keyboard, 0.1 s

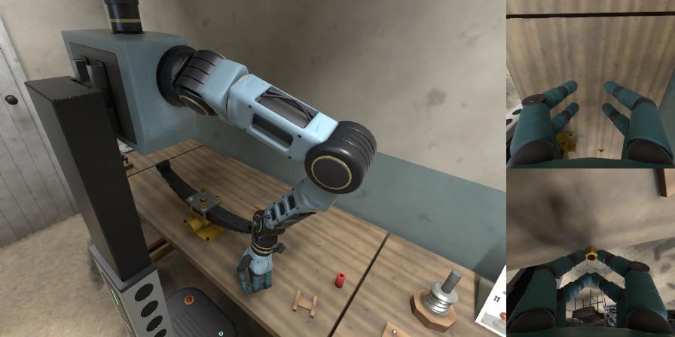R 6 675 455, -20 97 -14, 57 0 -82, 10, tips 19 -12 130, 19 14 130, -19 6 127, -19 -4 127. L -383 541 1155, 1 100 -1, 68 0 74, 36, tips 19 26 131, 19 -26 131, -19 -26 131, -19 25 131. Base. Camera 740, 1 52 85, 100 -2 0

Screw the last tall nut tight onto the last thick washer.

R> a6 r18 w4 e2 x10 L> d2 s2 k1 e3
